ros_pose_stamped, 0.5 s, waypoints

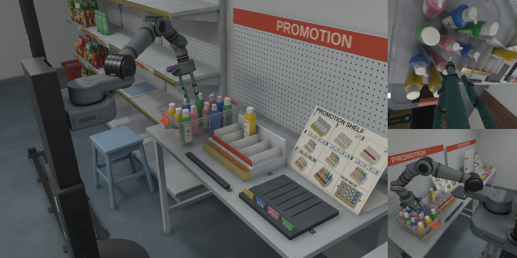R 633 124 190, 4 -36 -93, 90 -40 20, 51. Base. Camera -271 -1465 944, 44 78 -45, 86 -51 -5
pose: {position: {x: 0.6333, y: 0.1241, z: 0.1902}, orientation: {x: 0.832, y: 0.524, z: -0.078, w: 0.166}}
gripper: {position: 0.0512}
base: {forward: 0.0000, left: 0.0000, turn_left: 0.000}

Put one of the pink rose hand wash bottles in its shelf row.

pose: {position: {x: 0.6248, y: 0.1432, z: 0.1867}, orientation: {x: 0.828, y: 0.528, z: -0.084, w: 0.168}}
base: {forward: 0.0000, left: -0.0001, turn_left: 0.000}
